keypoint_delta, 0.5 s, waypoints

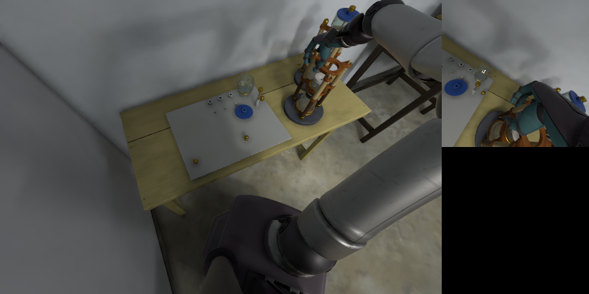R 330 455 565, 0 100 0, -32 0 95, 29, tips 15 25 125, 24 69 126, 6 69 125, -10 40 66, -21 39 59. Camera 750, 0 89 45, 100 0 0

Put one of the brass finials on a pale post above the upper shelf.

R377588413516501524476498483t500500500i500500500m500500500r500500499l500500500
